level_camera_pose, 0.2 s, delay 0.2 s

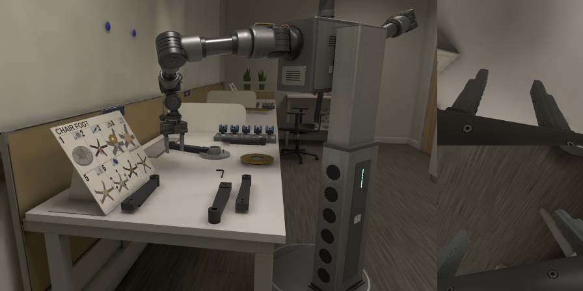R 805 119 1857, 0 100 0, -82 0 -58, 110. L -192 338 1321, 0 100 0, 87 0 49, 56. Base. Camera 429, 0 24 97, 100 0 0
R701530714500600500418500442110 L452584580500600500587500549056 B500500500

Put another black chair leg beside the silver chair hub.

L445584548500600500596500527056
